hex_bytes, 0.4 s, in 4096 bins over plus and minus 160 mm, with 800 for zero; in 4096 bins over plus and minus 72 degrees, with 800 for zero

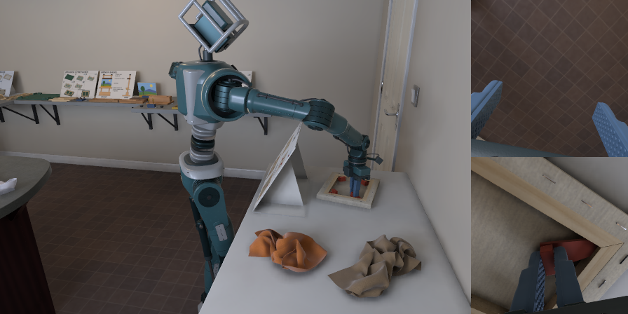R 450 626 1232, 0 100 -1, 28 -1 -96, 12. L -146 537 2104, -1 100 0, -26 0 97, 94. Base. Camera 649, -1 35 94, 100 3 0

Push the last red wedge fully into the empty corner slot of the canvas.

7FE88F7FB800800800E6880080080080080080024D800800800
